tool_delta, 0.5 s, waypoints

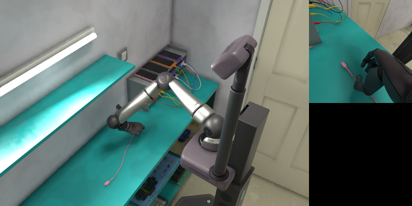R -100 1313 1313, -4 89 45, 100 0 9, 11, tips 17 29 107, 17 66 108, 6 44 74, -10 40 66, -22 39 59. Base. Camera 2165, 1 64 77, 100 -1 0

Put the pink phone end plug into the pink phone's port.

R531510533483499535499t500500500i500500500m500500500r500500499l500500500 B500500500
